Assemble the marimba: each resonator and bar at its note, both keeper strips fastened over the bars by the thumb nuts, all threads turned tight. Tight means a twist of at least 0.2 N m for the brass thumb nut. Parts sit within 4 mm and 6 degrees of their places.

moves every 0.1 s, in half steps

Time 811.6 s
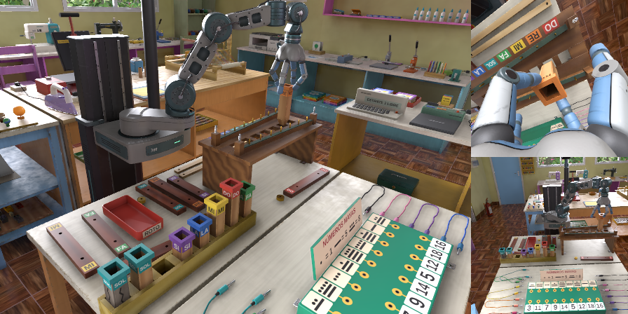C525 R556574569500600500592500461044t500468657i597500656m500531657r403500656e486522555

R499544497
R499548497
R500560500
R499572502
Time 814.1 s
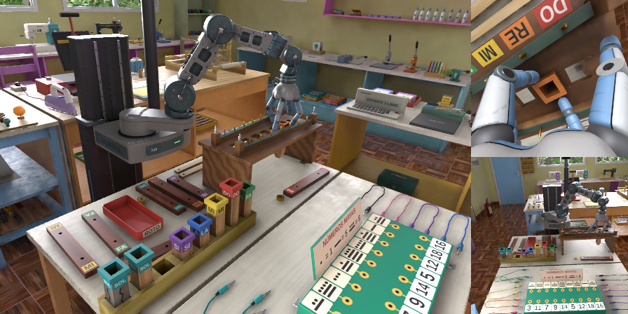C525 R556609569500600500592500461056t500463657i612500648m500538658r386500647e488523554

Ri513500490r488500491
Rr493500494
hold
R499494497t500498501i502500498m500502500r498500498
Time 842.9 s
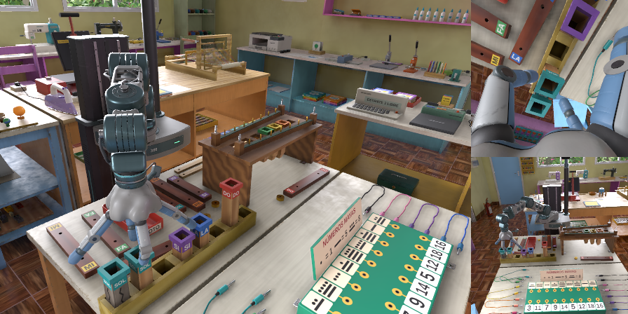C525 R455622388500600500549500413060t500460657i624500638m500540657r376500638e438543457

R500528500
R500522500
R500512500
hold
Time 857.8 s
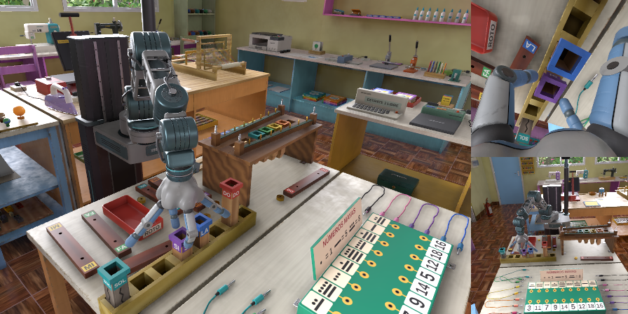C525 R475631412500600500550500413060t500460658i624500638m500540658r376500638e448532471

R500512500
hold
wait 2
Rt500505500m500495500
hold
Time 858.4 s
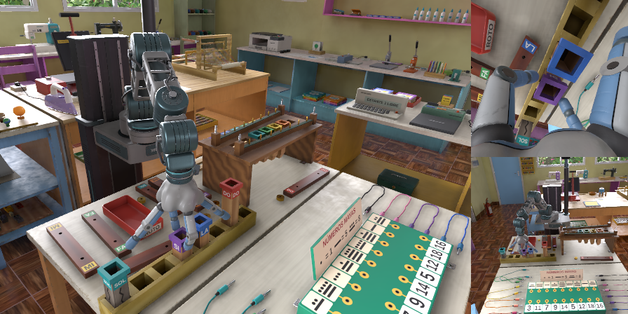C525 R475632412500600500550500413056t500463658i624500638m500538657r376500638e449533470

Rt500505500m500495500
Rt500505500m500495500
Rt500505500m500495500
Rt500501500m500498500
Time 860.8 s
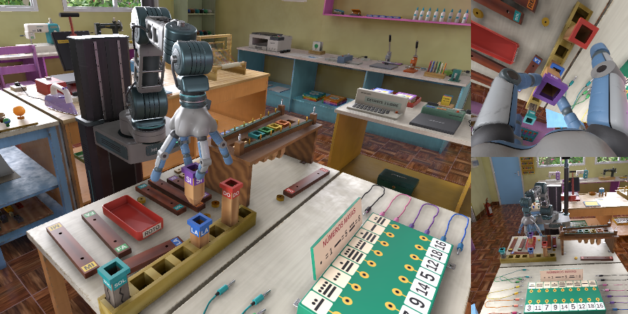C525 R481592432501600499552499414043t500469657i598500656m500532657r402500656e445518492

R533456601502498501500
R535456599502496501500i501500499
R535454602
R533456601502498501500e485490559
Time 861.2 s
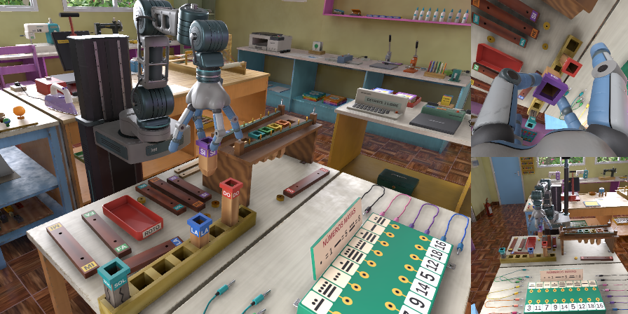C525 R488583453500600499553499415043t500469657i598500655m500532657r402500656e443514508

R535456599502496501500i499500500
R535456599
R536456600503496499500
R536456600
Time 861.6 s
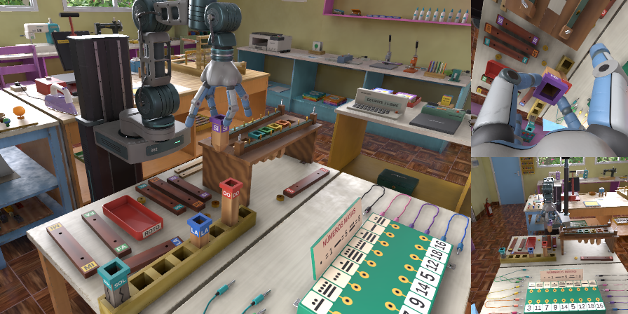C525 R496574474500600500555500417043t500469657i597500656m500532657r402500656e440513519

R535456599502498501500
R535460599500496500500
R537474603
R535494602502498501500
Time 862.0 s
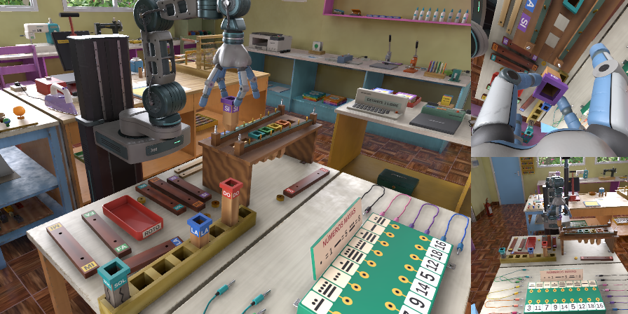C525 R503567496501600499557499418043t500469657i597500656m500532657r402500656e439513528

R533534591502498501500
R525568573
R518576554500498500500
R514566542
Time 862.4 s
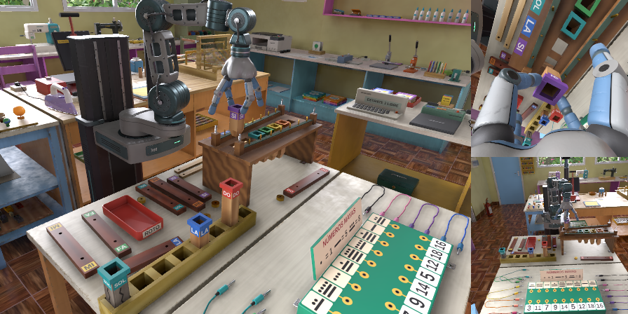C525 R508580510500600500558500419043t500469657i597500656m500532657r402500656e439514533

R508540521
R501514506
hold
hold
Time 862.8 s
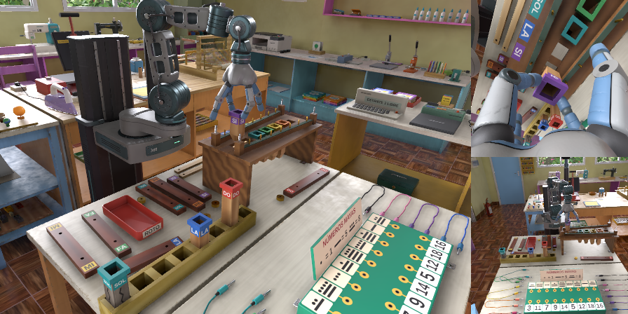C525 R508583512500600500558500419043t500469657i597500656m500532657r402500656e439514533

hold
R500514500500498500500
R499528497
R498538499
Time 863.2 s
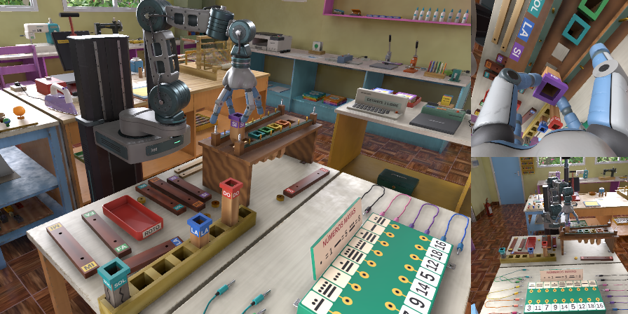C525 R508587512500600500559500419043t500469657i597500656m500532657r402500656e440514533

R498542499
R500546500
R500548500501500498500
R498558499502500497500
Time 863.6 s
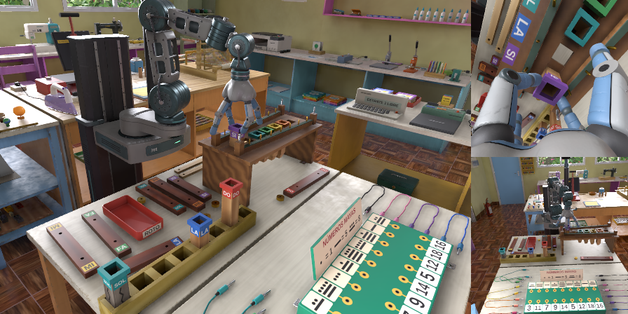C525 R508597512500600500559500419043t500469657i597500656m500532657r402500656e441513533

R497564498502500497500
R497552501
R499534502501500498500
R499516502
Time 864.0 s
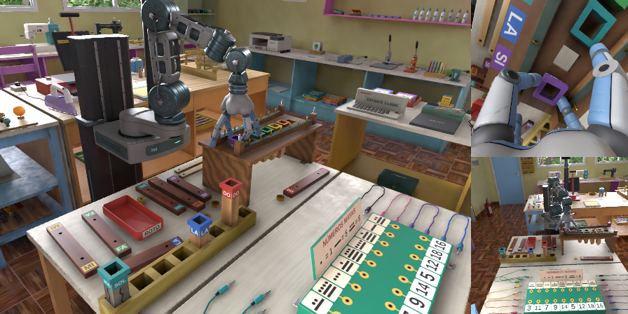C525 R508607512502600501559500419043t500469657i597500656m500532657r402500656e444513532

R498506499501500498500
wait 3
Rt500504498m500492497
Rt500499500m500499500
Rt500498500m500502500
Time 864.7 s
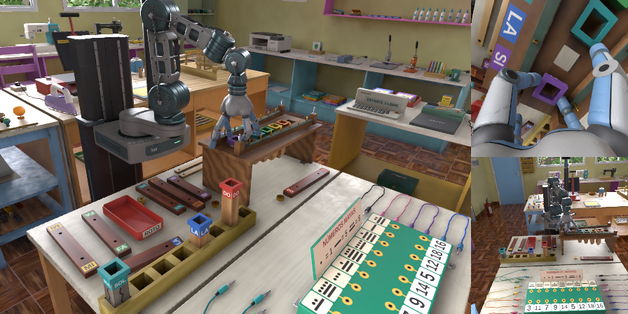C525 R508607512502600502559500419046t500468657i597500656m500533658r402500656e443513531

Rt500496500m500504500
Rt500497500m500504500
Rm500502500
R500500500
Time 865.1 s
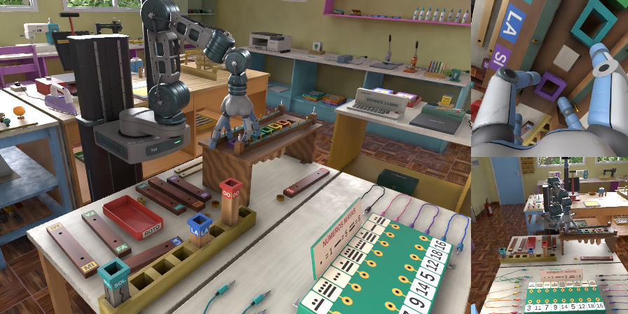C525 R508607512502600502559500419052t500465657i597500656m500536658r402500656e443513531

hold
Rt500499500
hold
Rt500499500
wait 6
R498480499
R498456499
R500430500i508500496r492500496
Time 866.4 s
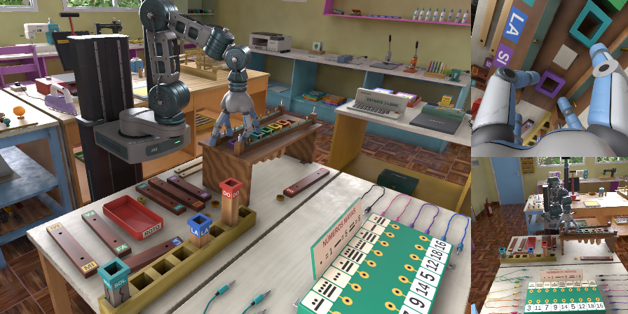C525 R508603512502600502559500419053t500464657i597500656m500536658r402500656e442513532

R501420498i517500490r485500491
R501426498t500499500i518500489m500501500r485500491
R498442499i517500488r486500490
R500466500i512500491r487500490
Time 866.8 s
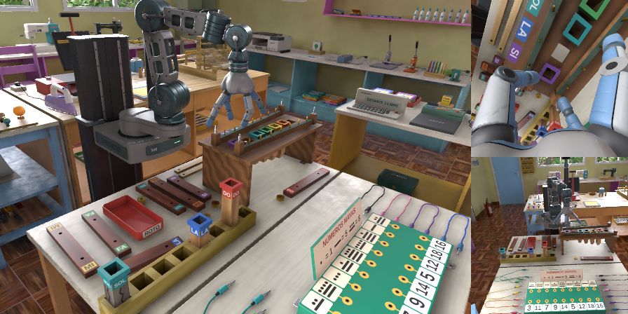C525 R508588512502600502559500419054t500463657i615500645m500537658r387500647e438514533

Rr490500492
Ri504500496
R500500500i502500498r497500497
hold
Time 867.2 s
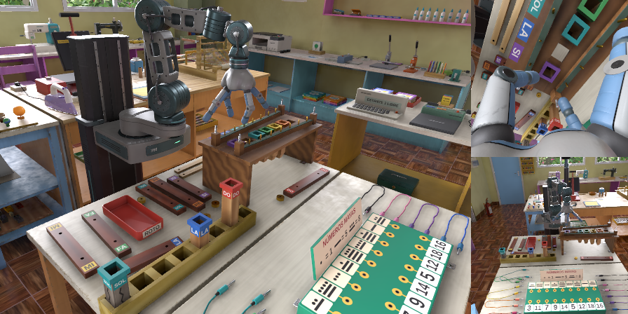C525 R508587512502600502559500419055t500463657i623500639m500537658r377500639e438514533

Rr499500499 B496500500
B485500500
B470500500
B456500500
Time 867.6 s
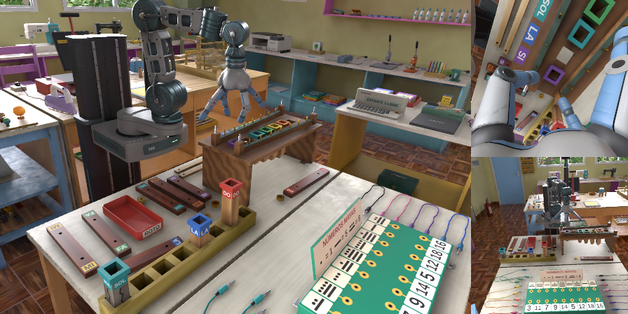C525 R503587515502600502559501419055t500463657i624500638m500537658r376500638e433514538

B448500501
B446500501
B449500501
B457500500
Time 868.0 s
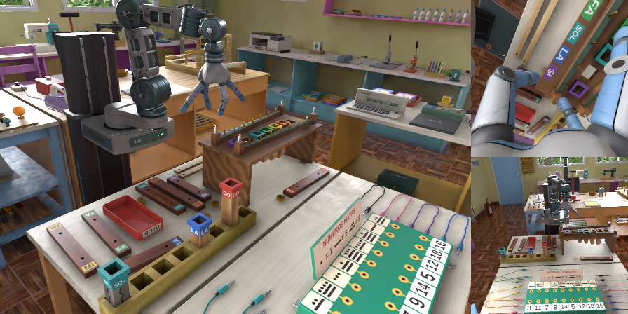C525 R485586531502600502559500419055t500463657i624500638m500537658r376500638e416514553

B470500500
B486500500
B497500504
B502500511
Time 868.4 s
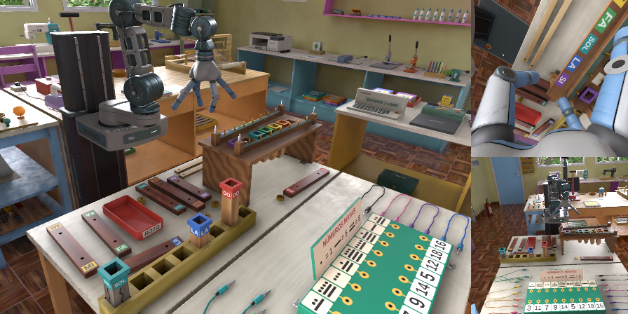C525 R480587537502600502559500419055t500463657i624500638m500537658r376500638e410514558

B503500520
B503500530
R502500501 B504500539
B505500547
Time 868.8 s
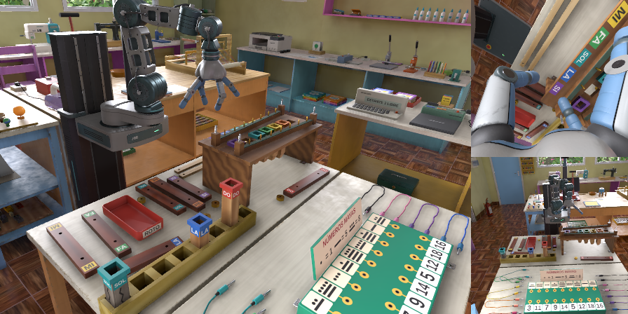C525 R484587545502600502566500425055t500463657i624500638m500537658r376500638e414514561

R501500503 B506500554
B506500560
B507500566
B507500571
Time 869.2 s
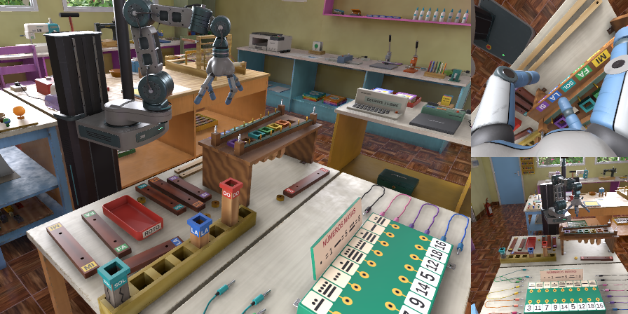C525 R492587564502600502578500438055t500463657i624500638m500537658r376500638e420514567

B508501576
B508501579
R500500500500498500500 B508501580
B508501580
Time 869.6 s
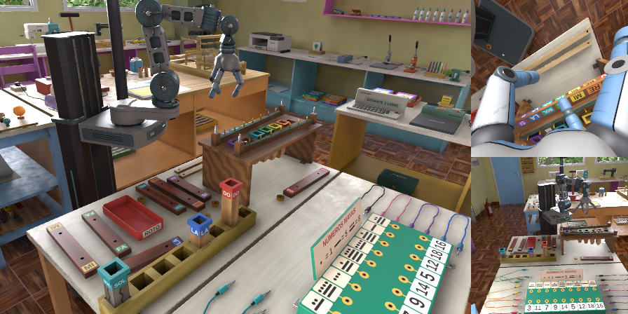C525 R497587591501600503591500458055t500463657i624500638m500537658r376500638e426514576

B508501581
B508501580
B508501577
B508501573
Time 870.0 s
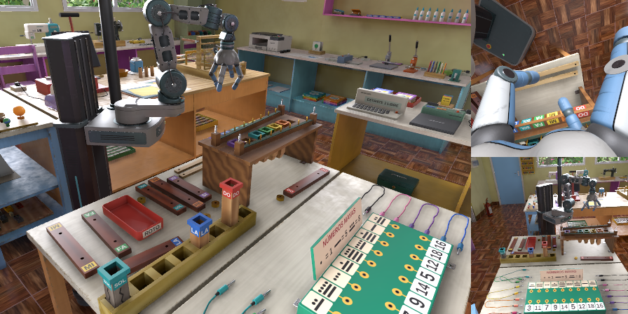C525 R495587619500600503598500482055t500463657i624500638m500537658r376500638e429514587

B507501569
B506501564
B506500557
B505500550
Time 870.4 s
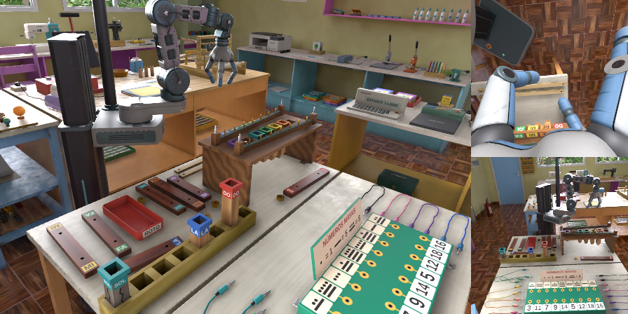C525 R488587640500600503600500502055t500463657i624500638m500537658r376500638e430514596

B504500542
B504500535
B503500526
R503500499 B502500517
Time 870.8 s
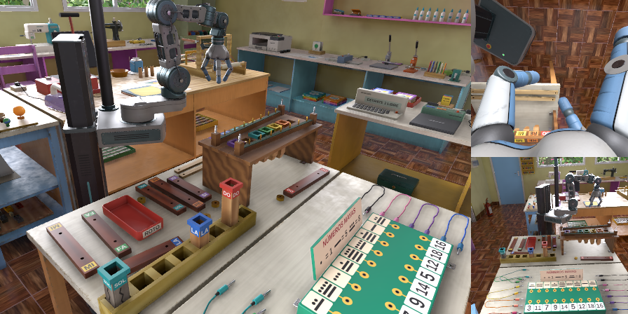C525 R483587652499600503599500513055t500463657i624500638m500537658r376500638e430514602

R502500497500502500500 B501500507
B507500501
R501500498 B521500499
B536500499
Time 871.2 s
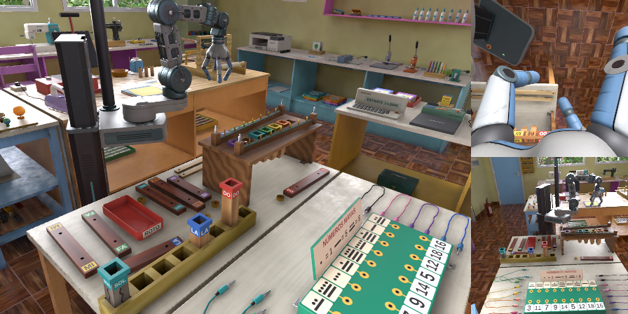C525 R485586654500600503599500513055t500463657i624500638m500537658r376500638e434514604

B544500499
B542500498
B532500499
B516500499
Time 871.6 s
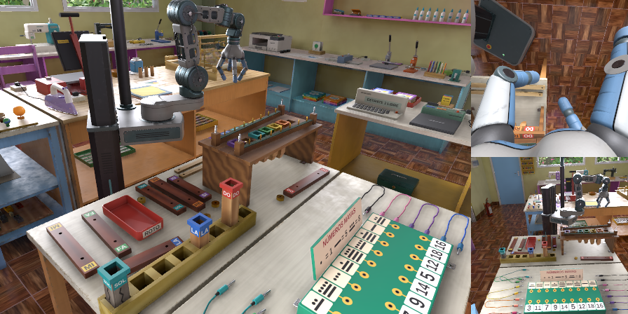C525 R503587660499600503599501513055t500463657i624500638m500537658r376500638e450514610

B504500496
B501500489
B502500480
B503500470
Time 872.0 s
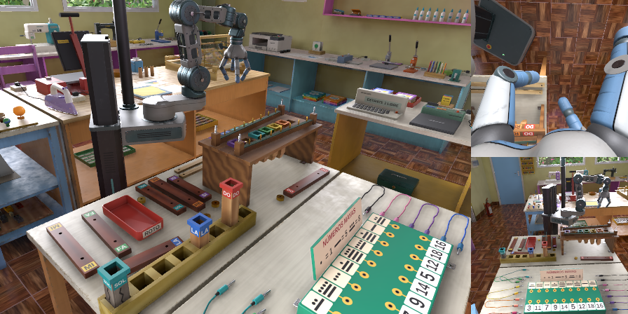C525 R506587657500600503600500510055t500463657i624500638m500537658r376500638e452514609

B504500461
R499498497 B505500452
B506500445
B506500439
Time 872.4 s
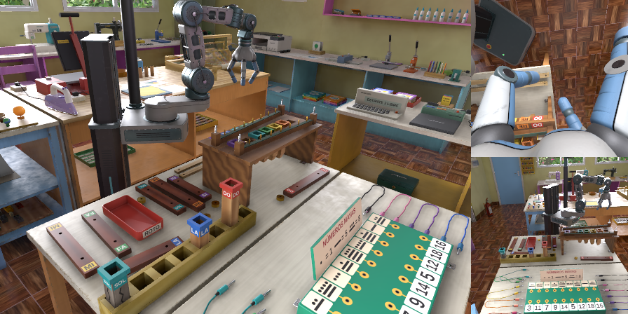C525 R516586644500600503600500496055t500463657i624500638m500537658r376500638e456514603

R501500498 B507500433
B508499428
B508499423
B508499421
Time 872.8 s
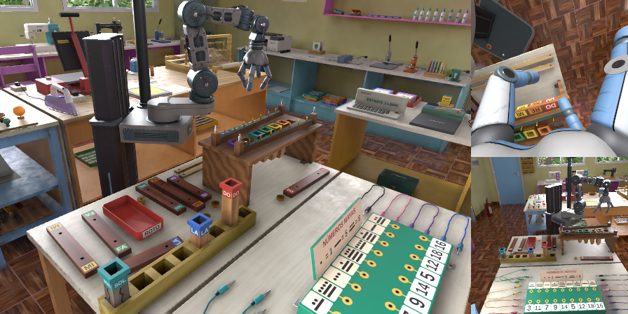C525 R529587620500600503597500475055t500463657i624500638m500537658r376500638e461514593

B508499419
B509499419
B509499419
B508499422
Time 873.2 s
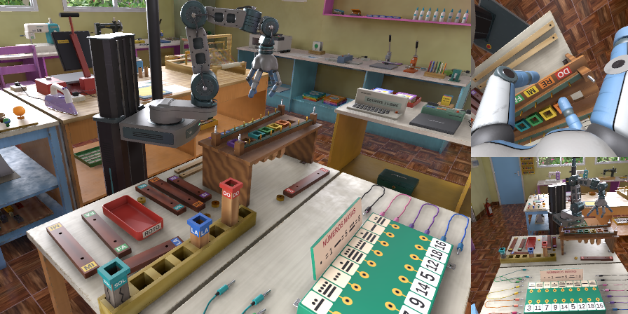C525 R536587591501600503588500452055t500463657i624500638m500537658r376500638e464514582

B508499424
B508499428
B507499433
B506499440
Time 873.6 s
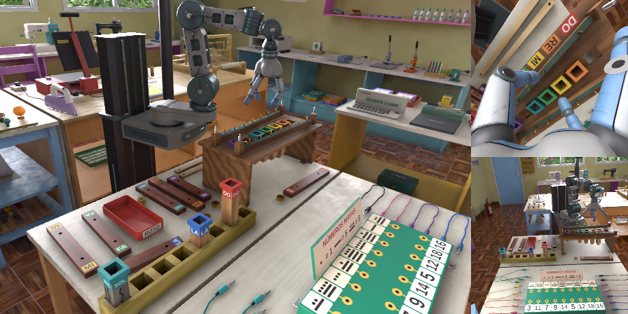C525 R536587564501600502575500434055t500463657i624500638m500537658r376500638e464514571

B506499447
B505500454
B504500462
R499500502 B503500470
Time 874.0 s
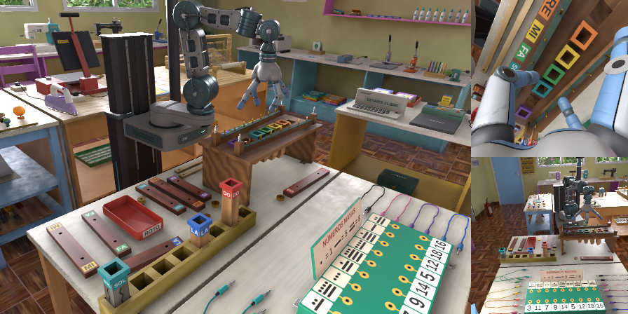C525 R533587546502600502564500424055t500463657i624500638m500537658r376500638e462514563

R501500503 B502500479
B501500489
R501498503
hold
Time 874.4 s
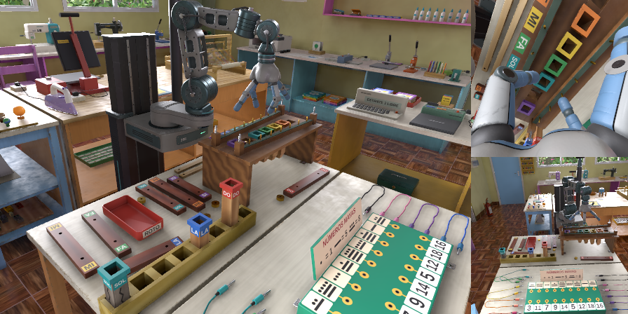C525 R532587542502600502561500421055t500463657i624500638m500537658r376500638e462514562

hold
hold
R488500462500502500500t500497500m500503500
R476498421
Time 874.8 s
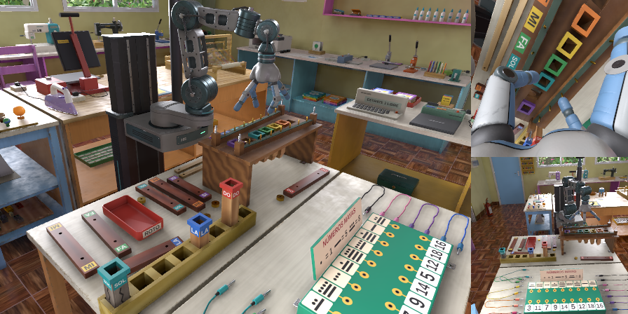C525 R531586540502600502561500421056t500462657i624500638m500538658r376500638e462514561

R469498395500504500500
R469498391499506502500
R469498391
R467500390499504502500
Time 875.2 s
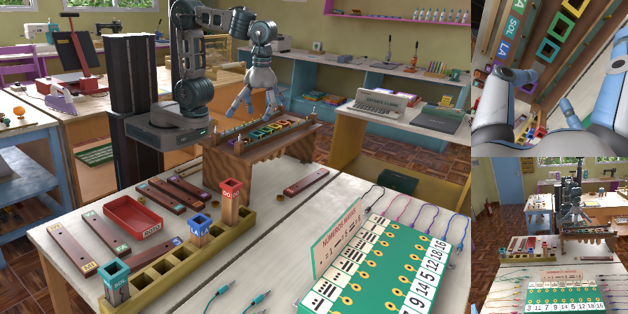C525 R525586517501600502559501419061t500460657i624500638m500540658r376500638e463513554

R466498389497506501500
R467498390497506501500
R469498391
R469502391499504502500
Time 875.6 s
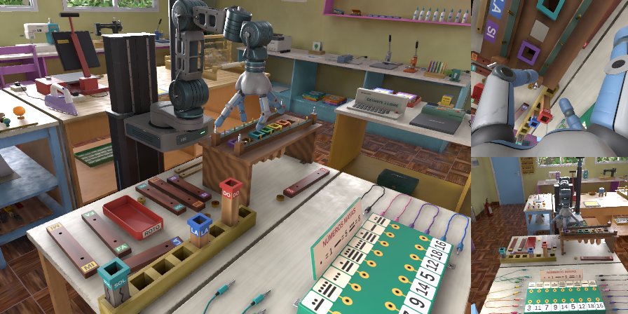C525 R518586494501600501556501417061t500460657i624500638m500540658r376500638e466513543

R468512393497506501500
R470526397497506501500
R470542401
R472552405498504499500
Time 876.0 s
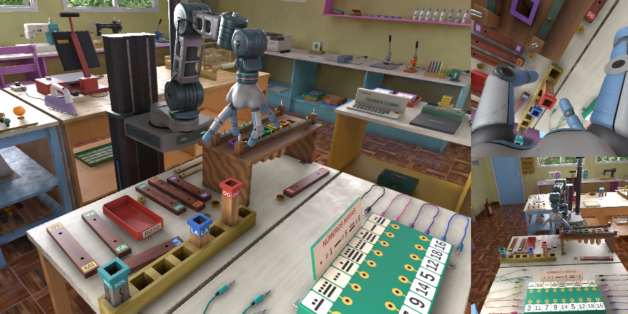C525 R511591472500600501554501416061t500460657i624500638m500540658r376500638e469516529

R472558405497506501500
R475556409
R478552418497504501500
R482542434
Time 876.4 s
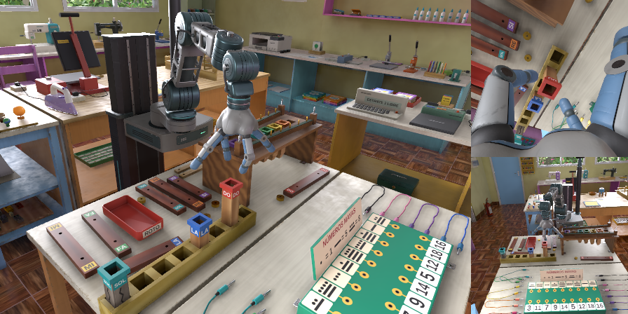C525 R506602453500600501551501414061t500460657i624500638m500540658r376500638e472522513

R488524462
hold
hold
hold
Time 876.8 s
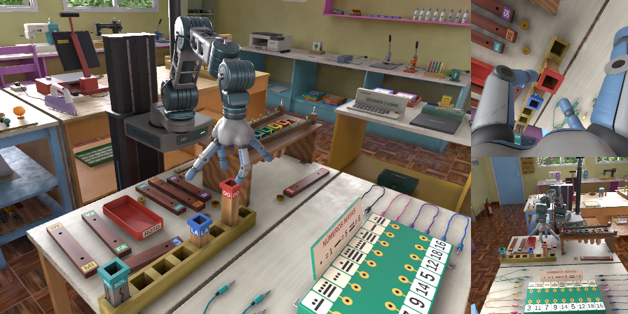C525 R504605448500600500550500414061t500460657i624500638m500540658r376500638e472524510

hold
R502512501
R502526501
R503534499
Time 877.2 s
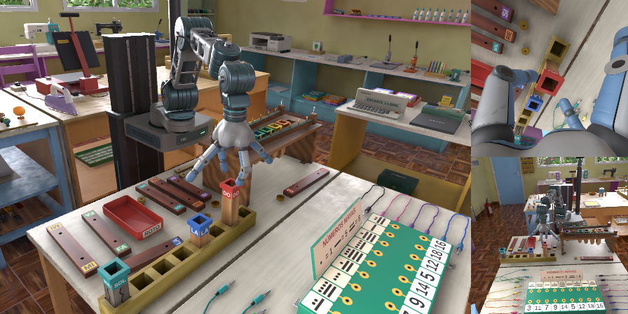C525 R505608448500600500550500414061t500460657i624500638m500540658r376500638e472524509

R501532498
R500526500
R499522502
hold
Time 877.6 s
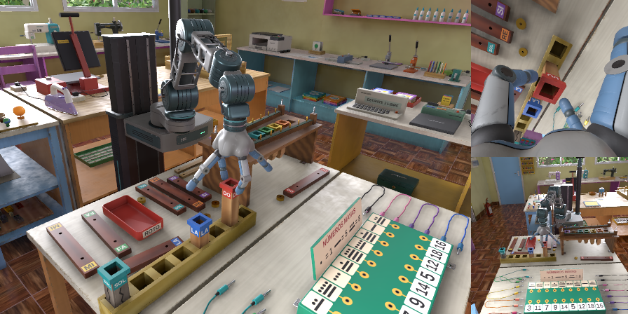C525 R505614448500600500550500414061t500460657i624500638m500540658r376500638e473525508

R500504500
hold
R500500500
hold
Rt500504500m500494500
hold
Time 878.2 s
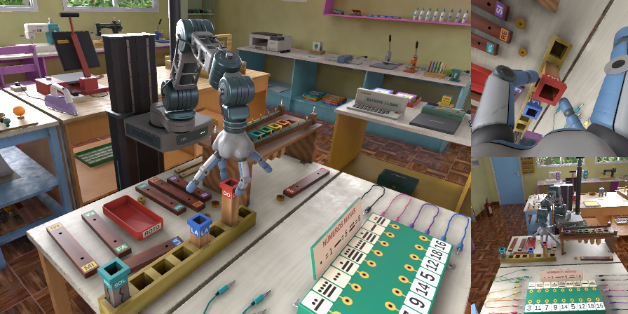C525 R505614448500600500550500414056t500462657i624500638m500537658r376500638e473525508

Rt500504500
Rt500504500m500494500
Rt500504500m500495500
Rt500504501m500494500
